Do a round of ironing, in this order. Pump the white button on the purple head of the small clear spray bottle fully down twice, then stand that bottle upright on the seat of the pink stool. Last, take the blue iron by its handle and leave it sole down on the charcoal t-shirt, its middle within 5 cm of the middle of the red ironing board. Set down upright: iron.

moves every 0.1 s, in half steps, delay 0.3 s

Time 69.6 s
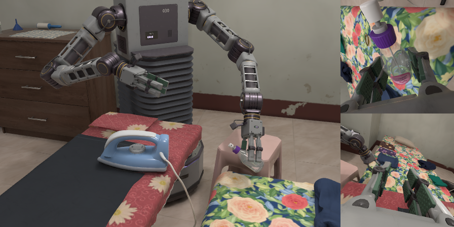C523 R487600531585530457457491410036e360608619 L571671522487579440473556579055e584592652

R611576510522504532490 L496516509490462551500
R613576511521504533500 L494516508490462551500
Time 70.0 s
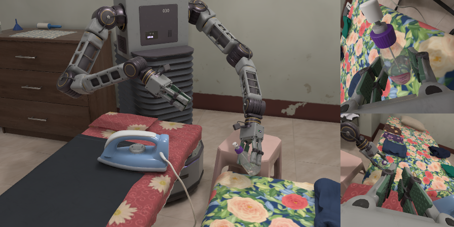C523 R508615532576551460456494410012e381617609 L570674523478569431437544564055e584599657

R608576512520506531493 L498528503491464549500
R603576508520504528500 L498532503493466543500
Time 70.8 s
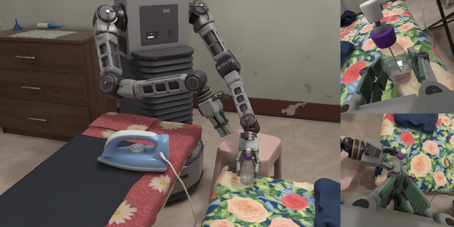C523 R548648534548584474452500412000e431616596 L570687524479547414403501525055e571615664

hold
hold
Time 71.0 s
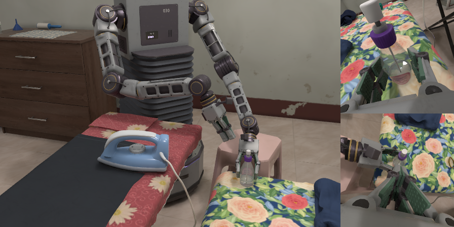C523 R550651533548584474452500412000e434615596 L570688524478547414403500524055e568616663

hold
hold
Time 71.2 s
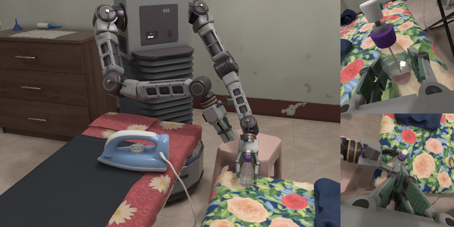C523 R550652533548584474452500412000e434615595 L570688524479547414403500524055e568616663

hold
R499494502
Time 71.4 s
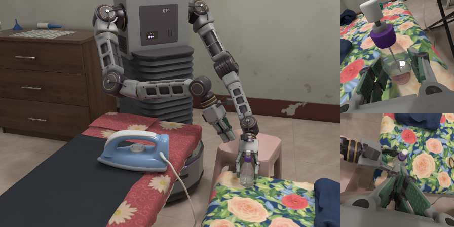C523 R550652533548584474452500412000e434615595 L570688524479547414403500524055e568616663

hold
L496492502
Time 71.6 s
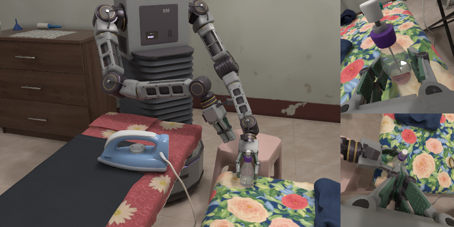C523 R550652533548584474452500412000e434615595 L570688524478547414403500524055e568616663

hold
hold
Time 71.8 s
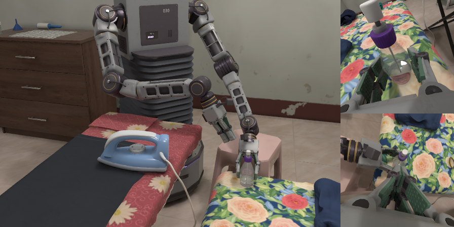C523 R550652533548584474452500412000e434615595 L570688524479547414403500524055e568616663

R517492489 L501496503
R537490477
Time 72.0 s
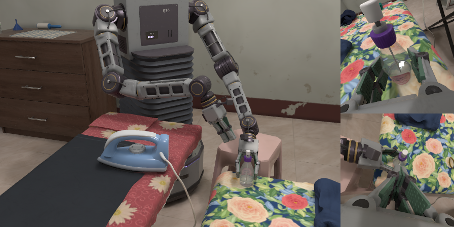C523 R550652533548584474452500412000e434615595 L569688524479547414403500524055e568616663

R558486464
R565486457e577438472
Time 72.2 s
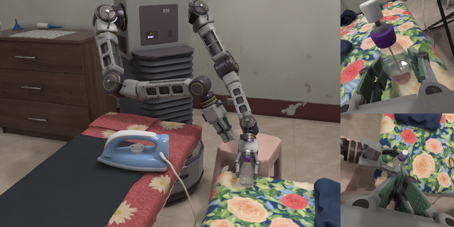C523 R551652533548584474452500412000e434615595 L569688524479547414403500524055e568616663

R564486454e580430474
R558490457
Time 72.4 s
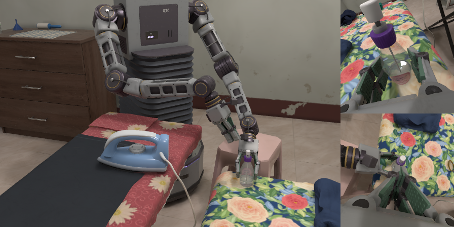C523 R556651530548584474452500412000e438613594 L569688524479547414403500524055e568616663

R539504473
R519516489
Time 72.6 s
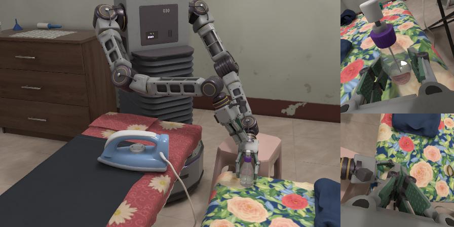C523 R563650525548584474452500412000e446607591 L569688524479547414403500524055e568616663

R504528498
R500528500
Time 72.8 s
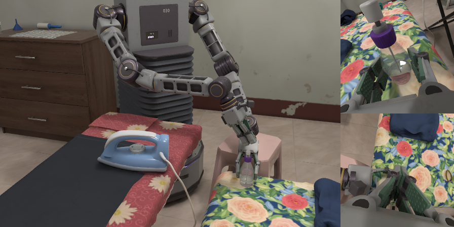C523 R569650521548584474452500412000e454600590 L569688524478547414403500524055e568616663

R499528502
R497528501
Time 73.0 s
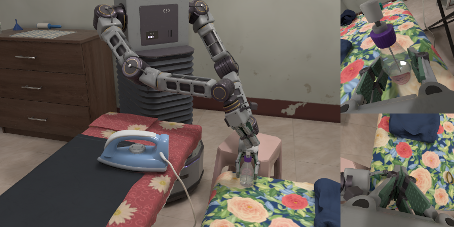C523 R570653520548584474452500412000e458598590 L569688524478547414403500524055e568616663

R494534501
R493534503
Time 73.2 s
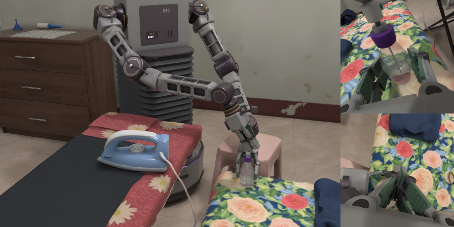C523 R571655520548584474452500412000e459597591 L569688524478547414403500524055e568616663

R492534504
hold
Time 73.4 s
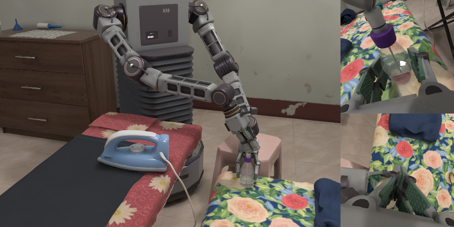C523 R571657519548584474452500412000e460597591 L570688524478547415403499524055e568616663

hold
R494518506
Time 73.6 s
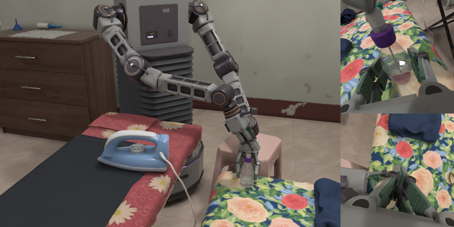C523 R571657519548583473452500412000e460597591 L570688524478547415403499524055e568616662

R494500506
R495484504
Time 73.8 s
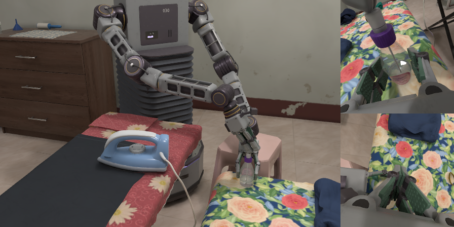C523 R571657519548583473452500412000e460597591 L570688524478547415403499524055e568616662

R495476504
R495482504500500500500
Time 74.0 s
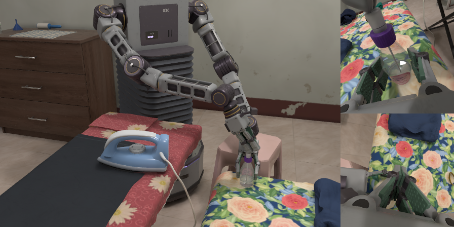C523 R571656519548584474452500412000e460597591 L570688524478547414403499524055e568616663

hold
R496500502
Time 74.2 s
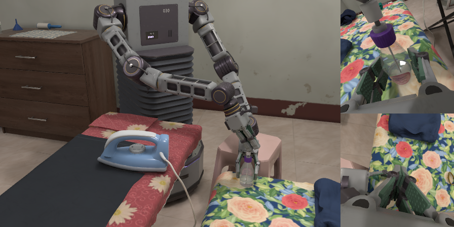C523 R570655520548584474452500412000e459597591 L569688524479547414403500524055e568616663

R499506502
R499514502
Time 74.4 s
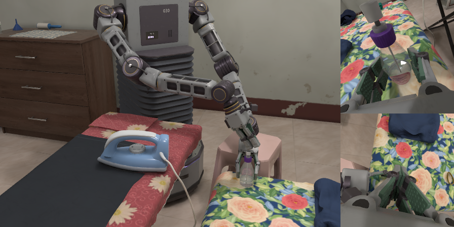C523 R570653520548584474452500412000e459597590 L569688524478547414403500524055e568616663

R499520502
R496524502
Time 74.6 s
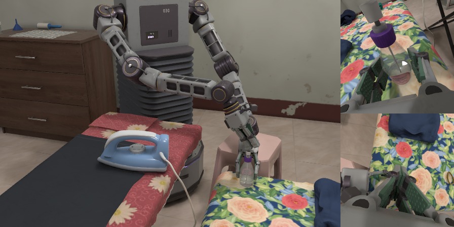C523 R570654520548584474452500412000e458597590 L569688524478547414403500525055e568616663

R496532502
R494534501
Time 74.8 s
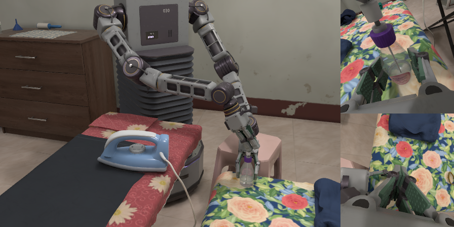C523 R571655520548584474452500412000e459597591 L570688524478547415403500524055e568616663

R493532503
R493534503
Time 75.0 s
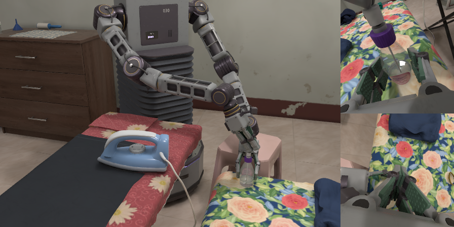C523 R571656520548584474452500412000e459597591 L570688524478547415403499524055e568616663

hold
hold
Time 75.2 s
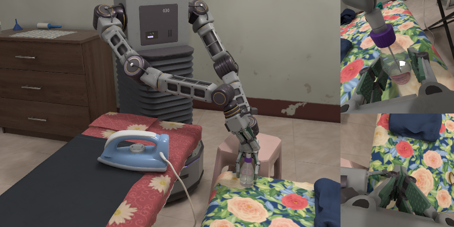C523 R571657520548584474452500412000e460597591 L570688524478547415403499524055e568616663

R493522503
R493506503
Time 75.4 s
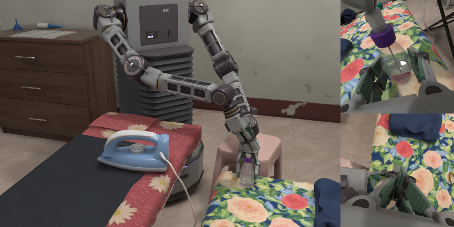C523 R571657520548584474452500412000e460597591 L570688524478547415403499524055e568616662

R493476503
R492442504 L498490503498500499500
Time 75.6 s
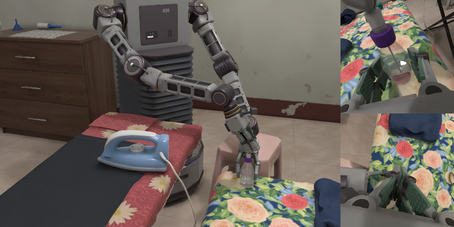C523 R571657520548584474452500412000e460597591 L570688524478547415403499524055e568616662

R486412507e477500487 L502482508
R476390511500498500508e468502483 L504474519
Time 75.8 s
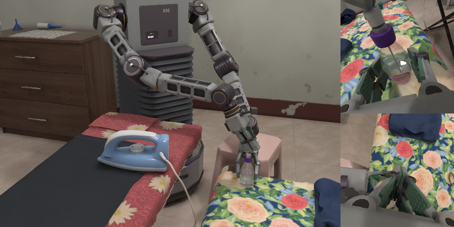C523 R571655520548584474452500412000e460597591 L570688524478547415403500524055e568616663

R457396507500496500500 L508462534
R442406497500496500515 L510454545500498500500
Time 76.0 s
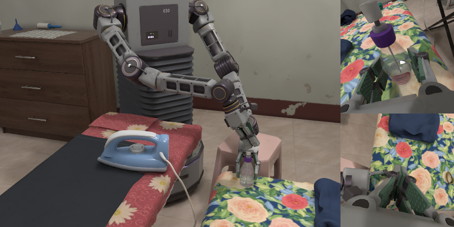C523 R570649520548584474452500412000e458597590 L569688524479547414403500524055e568616663

R434422487500496500500 L514458555500496500500e566484559
R437438482500494500500 L515468560500496500500e543498565
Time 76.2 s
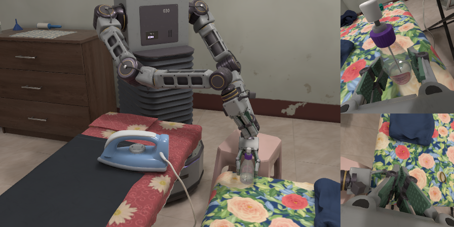C523 R567639521548584474453500412005e454598588 L570685526479547414403500524055e572616666

R438448478500492500500 L512478565499494502500e525512570
R438450478502492501510 L513480567499492502500e512520575
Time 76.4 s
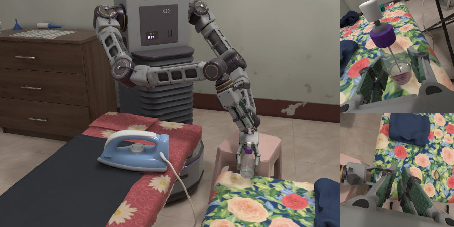C523 R561630521548584474454499411016e448599585 L572681531480547414403500523055e580614672

R432444476503494499500 L518484577499492502500
R427440473501492498500 L523486588500490500500
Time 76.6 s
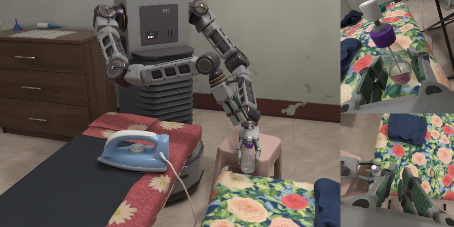C523 R555624518549584475456499410016e443598583 L574678538482547414402501521055e586614679

R421438471500492500510 L526486594500488500500e501518599
R421438471500492500500 L525488596500486500500e497512599
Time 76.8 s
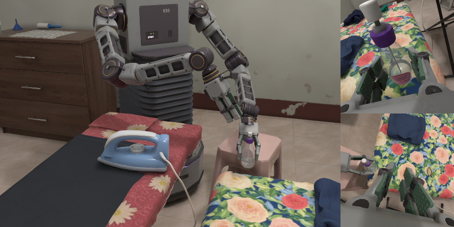C523 R548619516549584477458500409026e438597581 L575677545484547413402500518055e587616687

R421436471500492500513 L528488595497488501500
R421440471500492500500e464480486 L526488594497488501500
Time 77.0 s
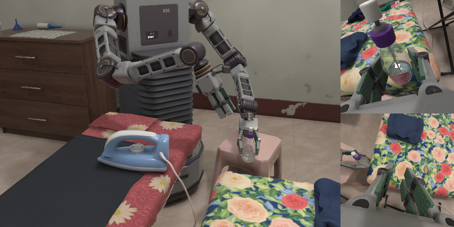C523 R540613513550584478461500408029e433596579 L578676554487547413401500515055e587618698

R419442470500492500500e466480487 L528490595500488500500
R416450468502492501512e465480488 L528492598500486500500e485492591
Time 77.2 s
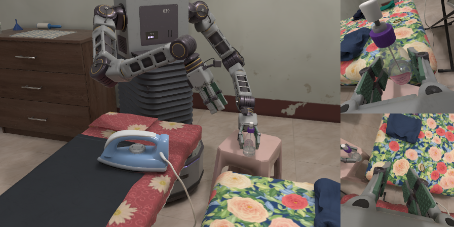C523 R532607510551584480463500407039e427595577 L581675564492548412400500509055e587620709

R408464465500490500500e458482491 L529490597500486500500e487484588
R399480461500490500515e451486494 L527490593500488500500
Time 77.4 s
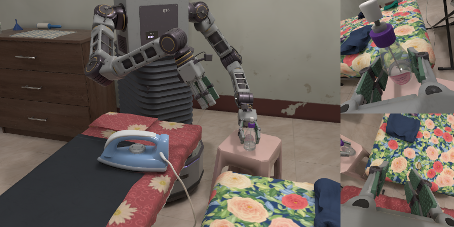C523 R524601507552584481466500406047e423593576 L584673574495547412400500505055e586620720

R388494459500488500500e445490499 L519492573498490499500e474492564
R379504455500488500510e444490501 L513496549e468502544
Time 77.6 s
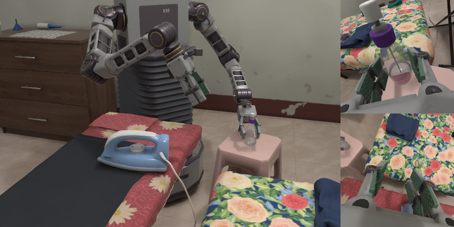C523 R515596503552584483469500405058e419591574 L587673585500547412400500500055e584619730

R375510453500488500500e446490502 L506498523499496502500e478506519
R375512453500488500505e451486501 L504498508
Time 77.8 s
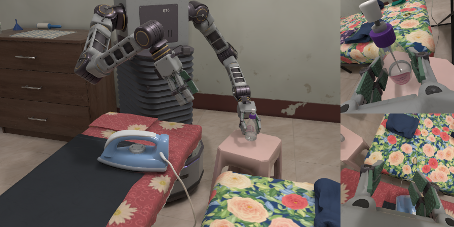C523 R505594499553584485472500404070e413590574 L590672594503548412400500496055e583617739

R380510456500488500500e458484501
R391508461500488500500
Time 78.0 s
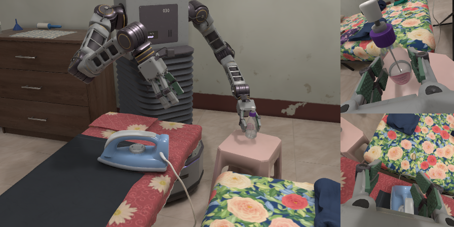C523 R488596493553584488478500402077e403588575 L591671598505547412400500494055e579616745

R418504472500490500500
R445502482
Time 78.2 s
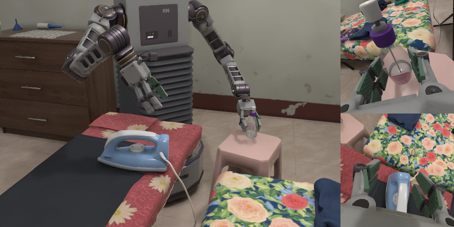C523 R479597489554584490481500402081e401588575 L591672598505547412400500494055e579617745

R476500493
hold
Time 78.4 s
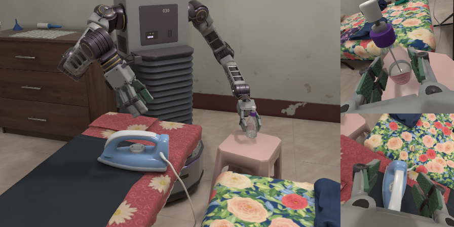C523 R468598485554584492486500401081e397586575 L591672598505547412400500494055e579617745

L499496502
R501496503
